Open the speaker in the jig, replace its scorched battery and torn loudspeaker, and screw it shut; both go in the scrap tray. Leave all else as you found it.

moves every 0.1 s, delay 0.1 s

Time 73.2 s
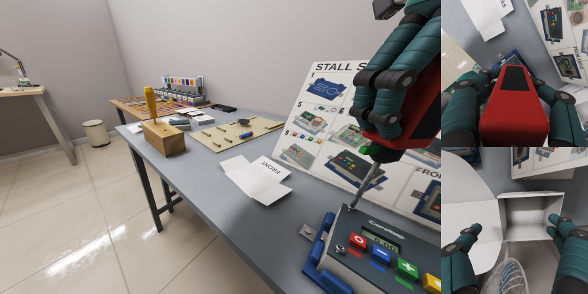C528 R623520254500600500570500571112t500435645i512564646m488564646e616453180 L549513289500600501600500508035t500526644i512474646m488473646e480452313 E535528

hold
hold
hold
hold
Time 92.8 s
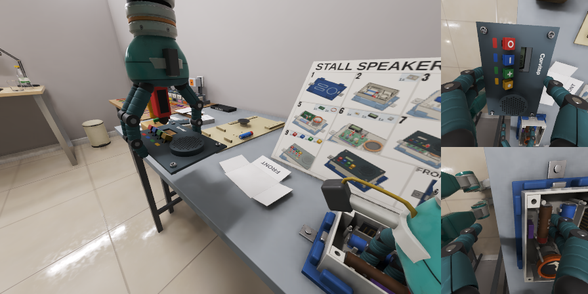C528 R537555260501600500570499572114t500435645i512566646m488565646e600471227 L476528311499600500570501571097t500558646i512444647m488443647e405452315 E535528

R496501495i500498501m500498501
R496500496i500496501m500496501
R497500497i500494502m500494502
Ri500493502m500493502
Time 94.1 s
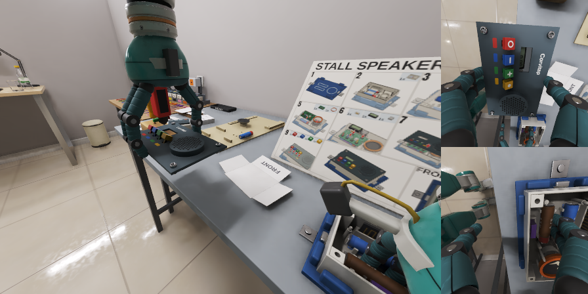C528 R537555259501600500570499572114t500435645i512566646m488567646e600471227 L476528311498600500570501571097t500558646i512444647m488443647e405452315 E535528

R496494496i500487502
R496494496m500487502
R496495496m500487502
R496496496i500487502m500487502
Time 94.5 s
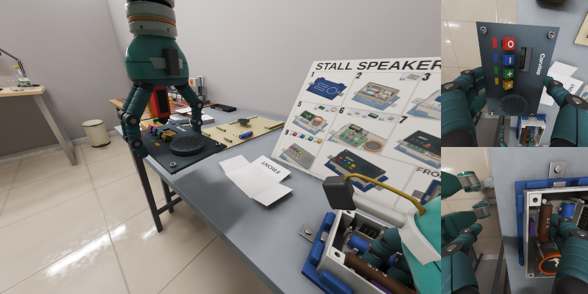C528 R537553259501600500570499572113t500435645i512565646m488566646e600470227 L476528311498600500570501571097t500558646i512444647m488443647e405452315 E535528

R496497496m500487502
R496498496
R499499499
R502502502499499501500
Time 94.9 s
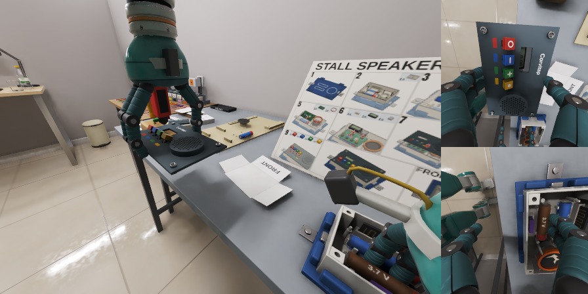C528 R536551259501600501570499572111t500435645i512563646m488563646e600469227 L476528311498600500570501571097t500558646i512444647m488443647e405452315 E535528

R502506502i500490502
R501510500i500493502m500493502
R499511498i500495501
R497508497i500496501m500496501
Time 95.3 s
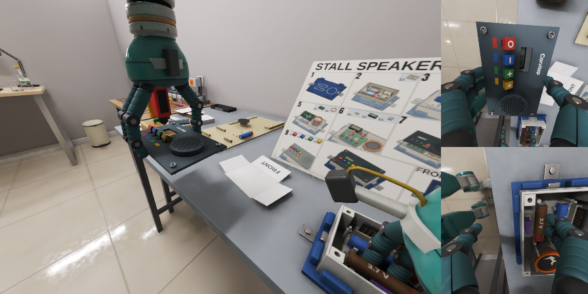C528 R538553261501600501569499572107t500435645i512559647m488559647e600470226 L476528311498600500570501571097t500558646i512444647m488443647e405452315 E535528

R495504496i500497501m500497501
R494502494i500498501m500498501
R494501494i500498501m500498501
R494500494i500497501m500496501
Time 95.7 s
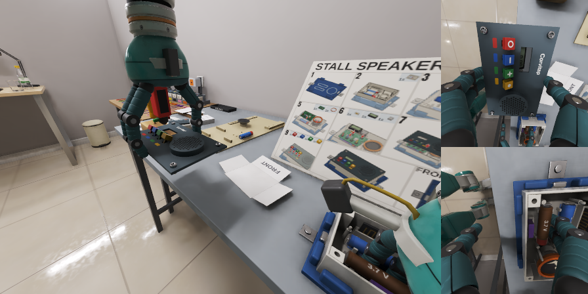C528 R537555260501600501569499572110t500435645i512562647m488562647e600471227 L476528311498600500570501571097t500558646i512444647m488443647e405452315 E535528

R495498495m500495501
R495497495
R495496496m500492501
R496496496i500492501
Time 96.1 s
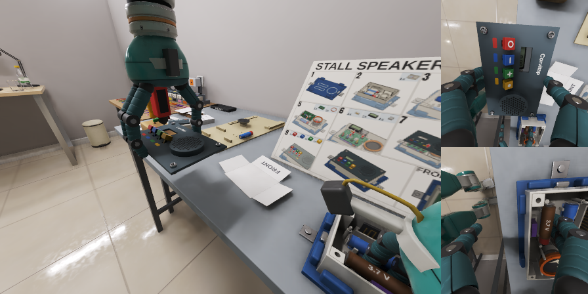C528 R536554259501600501569499572114t500435645i512566647m488566647e600471227 L476528311498600500570501571097t500558646i512444647m488443647e405452315 E535528

Ri500491501m500491501
R497498498
Ri500498500m500498500
R499499499
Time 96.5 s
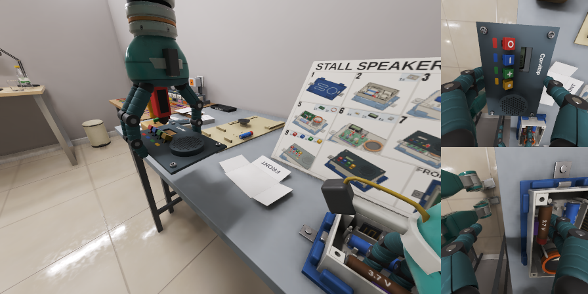C528 R535553258500600500569500572109t500435645i512561647m488561647e600471227 L476528311498600500570501571097t500558646i512444647m488443647e405452315 E535528

Ri500499500m500499500
Ri500499500
Ri500499501m500499501
R500499500i500500501m500500501
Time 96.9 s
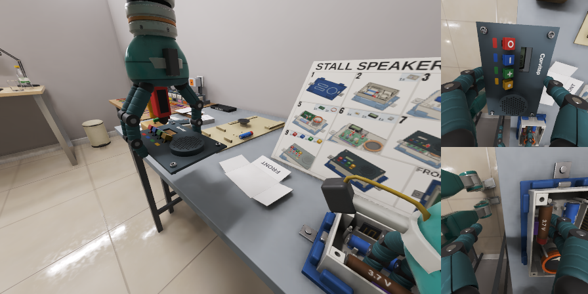C528 R535553258500600500569500572110t500435645i512562647m488562646e600470227 L476528311499600500570501571097t500558646i512444647m488443647e405452315 E535528

R501497502
R503494504
R503486504i500500499m500500499
R501480505498503500500i500501499m500501499
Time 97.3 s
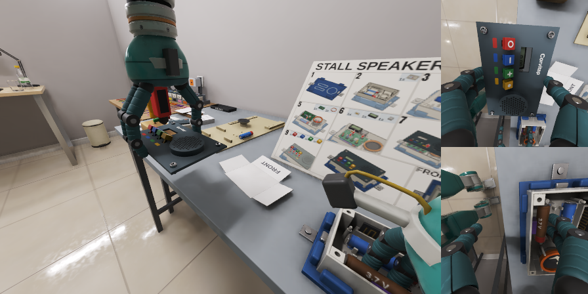C528 R536551259500600500569500572110t500435645i512563647m488563647e600470227 L476528311499600500570501571097t500558646i512444647m488443647e405452315 E535528

R496481510491512500500e490487512
R491486515483522500500
R489489520478528501500m500501500
R491490522477530503500
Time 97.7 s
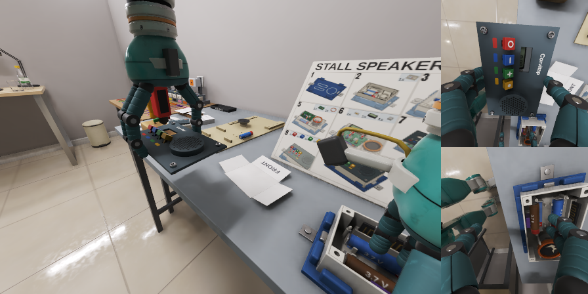C528 R535544262500599487580508559111t500435645i512563646m488563646e596465231 L476528311498600500570501571097t500558646i512444647m488443647e405452315 E535528

R494492524477531506500 Lt500457494m500537497
R497494524477531509500
R501498522480529511500
R503499520484526511500
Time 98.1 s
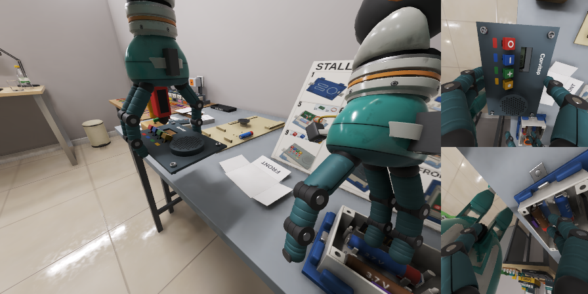C528 R531540272480588458595527512112t500435645i512563646m488564646e588471239 L476528311498600500570501571097t500558646i512444647m488444647e405452315 E535528

R504500515488520509500
R503500510492513506500
R502501505496506503500
hold
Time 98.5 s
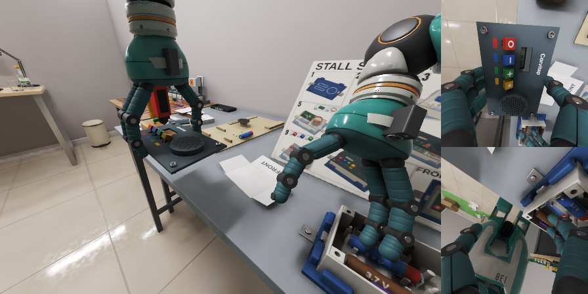C528 R532540278455575451589538476112t500435645i512563646m488564646e587479239 L476528311498600500570501571097t500558646i512444647m488444647e405452315 E535528

hold
hold
hold
R500500500i500504501m500492500
Ri500506500m500487500
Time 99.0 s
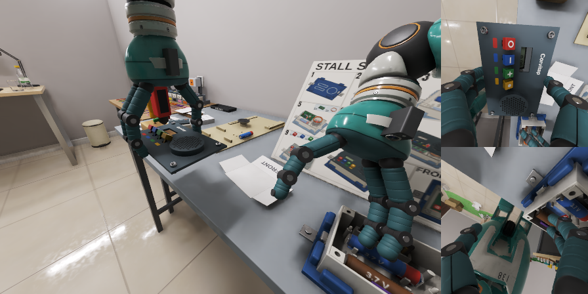C528 R532540279454574451589539475112t500435645i512564646m488564646e587479239 L476528311498600500570501571097t500558646i512444647m488444647e405452315 E535528

Ri500506500
Ri500507499
Ri500507499
Ri500506499
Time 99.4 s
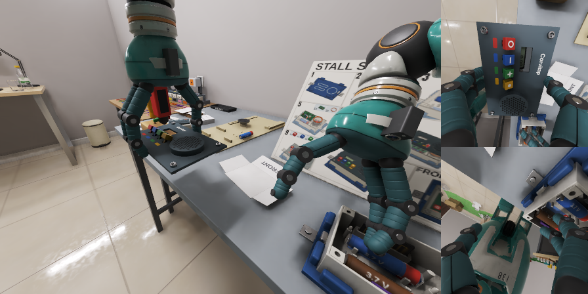C528 R532540279454574451589539475110t500435645i512573646m488552646e587479239 L476528311498600500570501571097t500558646i512444647m488444647e405452315 E535528

hold
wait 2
R496506496500501500500
R493513493
R492515492
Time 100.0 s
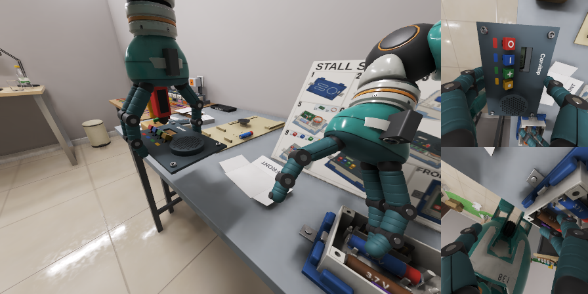C528 R531541278453574452588539474112t500435645i512577645m488552646e587479239 L476528311499600500570501571097t500558646i512444647m488444647e405452315 E535528

R493513493
R495507495
R498503498
Rm500502501
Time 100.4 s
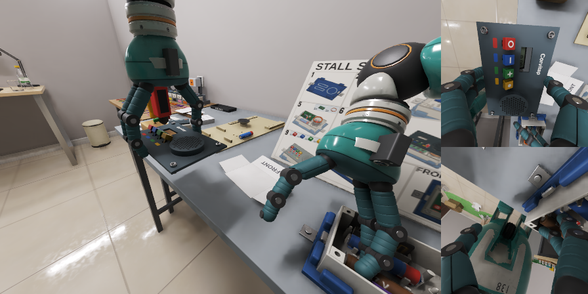C528 R528546275454574452589539474112t500435645i512577645m488550646e587482238 L476528311499600500570501571097t500558646i512444647m488444647e405452315 E535528

hold
Ri500493501
Rm500503500
Ri500493501m500504499
Ri500491501m500505498
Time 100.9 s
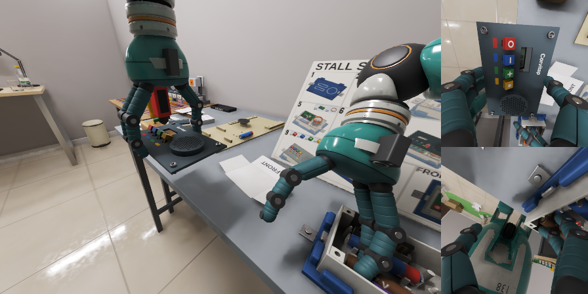C528 R528546275453574452588539474109t500435645i512573646m488550647e587482238 L476528311498600500570501571097t500558646i512444647m488444647e405452315 E535528

Ri500489502m500507498
Ri500486502m500508498
Ri500485503m500511498
Ri500484504m500514498
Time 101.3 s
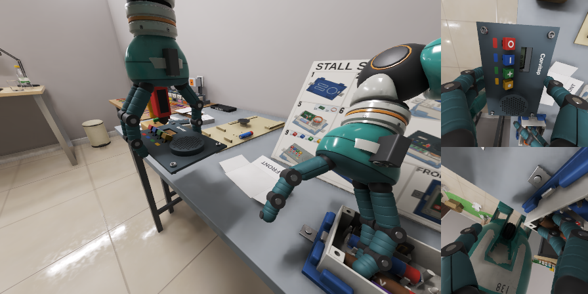C528 R528546275453574452588539474107t500435645i512570645m488548646e587482238 L476528311498600500570501571097t500558646i512444647m488444647e405452315 E535528

Ri500484506m500517499
hold
hold
hold
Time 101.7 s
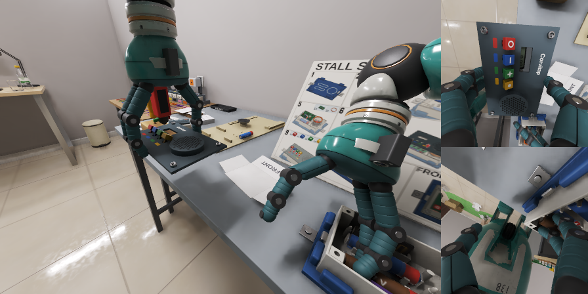C528 R528546275453574452588539474108t500435645i512570647m488549647e587482238 L476528311499600500570501571097t500558646i512444647m488444647e405452315 E535528

Ri500497500m500503500
Ri500496499m500505499
Ri500497498m500507499
Ri500494499m500510498
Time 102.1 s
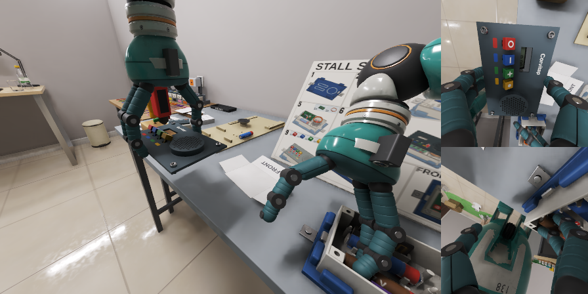C528 R528546275453574452589539474107t500435645i512571645m488548647e587482238 L476528311498600500570501571097t500558646i512444647m488444647e405452315 E535528

R500500499i500492502m500511498
Ri500489505m500512498
hold
hold
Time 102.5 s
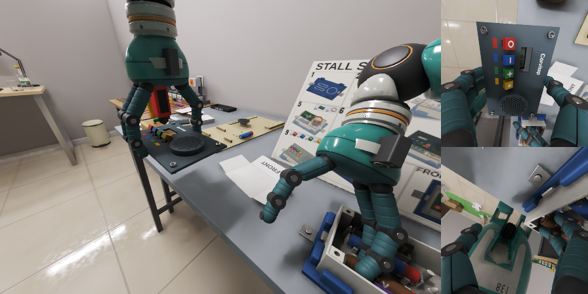C528 R528546275453574452588539474109t500435645i512572645m488551646e587482238 L476528311499600500570501571097t500558646i512444647m488444647e405452315 E535528

R500501500i500495502m500501501
R501498501i500493503
R503493503i500490504
R504485505i500487504m500504501
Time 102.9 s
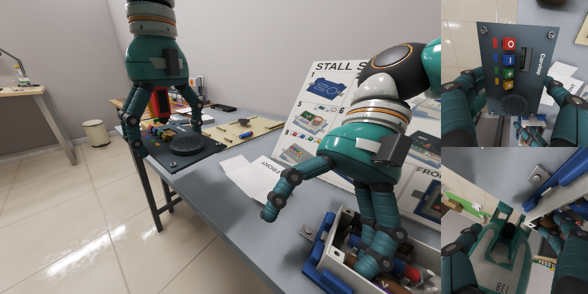C528 R528545275453574452589539474108t500435645i512571646m488548647e587482238 L476528311498600500570501571097t500558646i512444647m488444647e405452315 E535528

R505478505i500487504m500508500
R508469503500501500500i500488503m500512499
R511459498500502500500
R519456492499511499500e524470480
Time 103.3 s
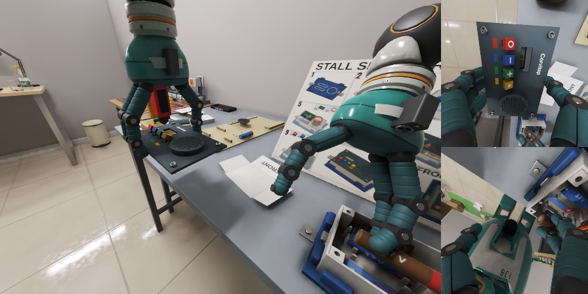C528 R531534277453574453588539473105t500435645i512568648m488546648e589478237 L476528311499600500570501571097t500558646i512444647m488444647e405452315 E535528

R528460488498525497500
R536463484497535496500
R541464480496538497500
R544463479496538497500
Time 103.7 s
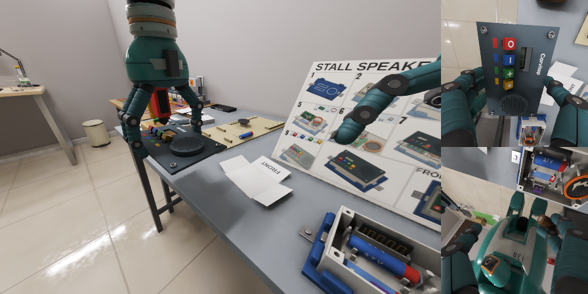C528 R544518272441576471573534441105t500435645i512568648m488547648e603465222 L476528311498600500570501571097t500558646i512444647m488444647e405452315 E535528

R545462479496538497500
R544462478497538496500
R544462478497538496500
R544462478496538496500e500471434
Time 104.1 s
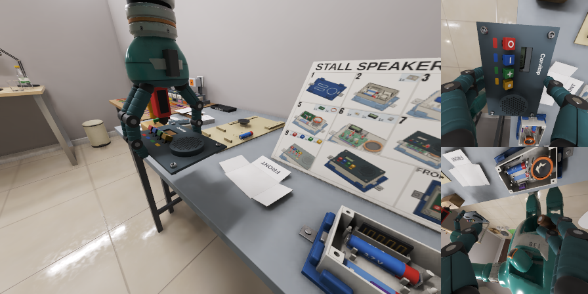C528 R562502264438579504530528409105t500435645i512568648m488547648e615453192 L476528311499600500570501571097t500558646i512444647m488444647e405452315 E535528

R544462479496538497500e494474438 Le502497500
R540464480497537497500
R537466481497534497500
R530473485497527498500
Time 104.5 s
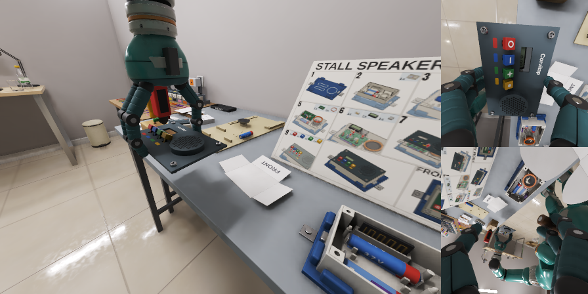C528 R581486256452582531478524405105t500435645i512568648m488547648e613442165 L476528311499600500570501571097t500558646i512444647m488444647e405451315 E535528

R522480490498520498500
R513488494498512499500
R506495497499505499500
hold
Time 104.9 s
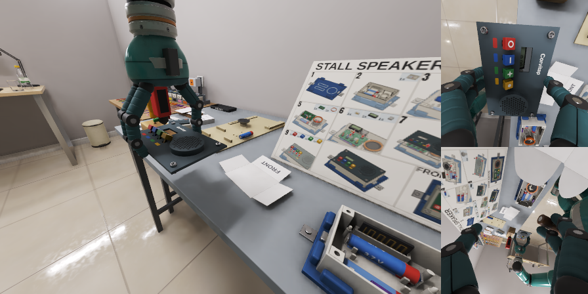C528 R589478252464584540455522413105t500435645i512568648m488547648e610440154 L476528311499600500570501571097t500558646i512444647m488444647e405451315 E535528

hold
E499500
E486500
E461498
E429495
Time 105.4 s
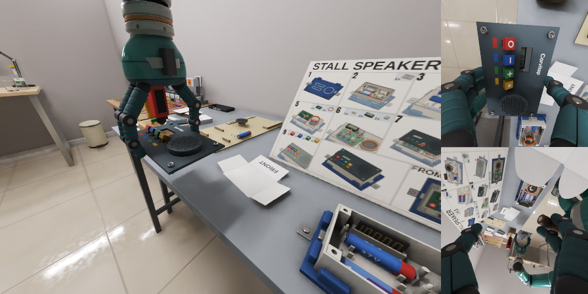C528 R589478255463584539458522412105t500435645i512568648m488547648e612440157 L474528311498600500568501573097t500558646i512444647m488444647e403451312 E533528

E398492
E371490
E352489
E343489
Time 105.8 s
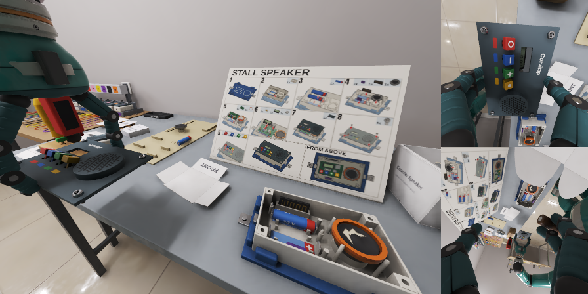C526 R568479290450584520499522403105t500435645i512568648m488547648e630441211 L441528292499600499531501595097t500558646i512444647m488444647e375452263 E508526

E344489
E354489
E373490
E401492
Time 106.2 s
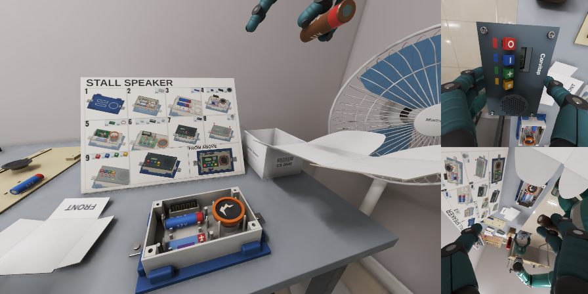C523 R515480318448584485558522422105t500435645i512568648m488547648e613442293 L413530242499600499466501594097t500558646i512444647m488444647e378453179 E471523

E435495
hold
hold
hold
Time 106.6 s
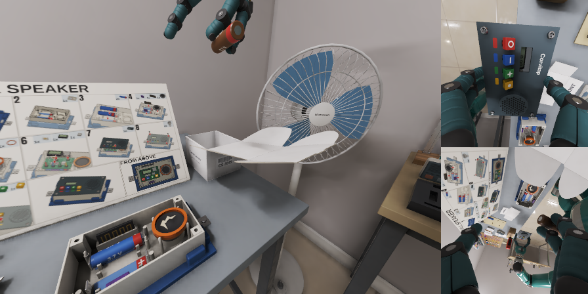C522 R489481319454584471578522442105t500435645i512568648m488547648e589442322 L412530217500600499441501581097t500558646i512444647m488444647e396453147 E454522

hold
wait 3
B500500501
B502500504
B503500507
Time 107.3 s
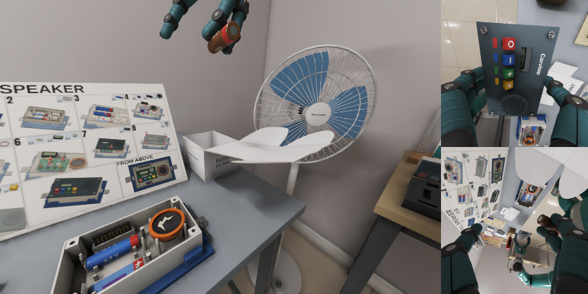C522 R488481319455584471578522442105t500435645i512568648m488547648e588442323 L412530216500600499440501580097t500558646i512444647m488444647e397453147 E454522

B505500511
B506500513
B506500515
B506500516
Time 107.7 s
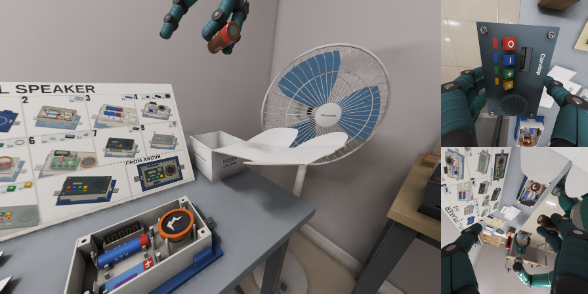C522 R488481319455584471578522442105t500435645i512568648m488547648e589442322 L412530216500600499440501580097t500558646i512444647m488444647e397453147 E454522

B506500516
R500500500 B506500515
B506500512
B505500510
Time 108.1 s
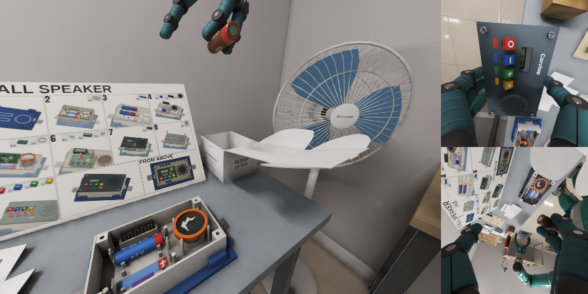C522 R488481319455584471578522442105t500435645i512568648m488547648e589442323 L412530216500600499440501580097t500558646i512444647m488444647e397453147 E454522

B503500507
hold
hold
hold
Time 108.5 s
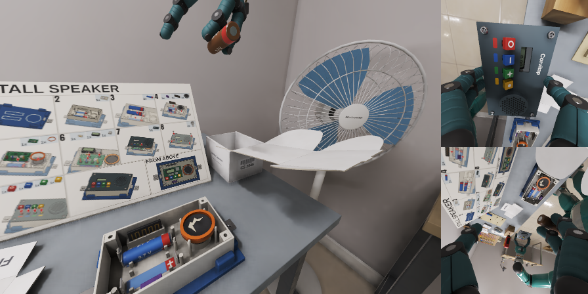C522 R488481319455584471578522442105t500435645i512568648m488547648e588442323 L412530216500600499440501580097t500558646i512444647m488444647e397453146 E454522

B500500501
B501500503
B502500503
B502500503
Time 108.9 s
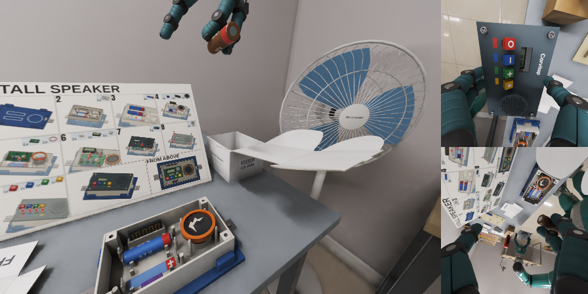C522 R488481319455584471578522442105t500435645i512568648m488547648e588442323 L412530216500600499440501580097t500558646i512444647m488444647e397453147 E454522

B501500504
B501500505
B502501505
B503501505
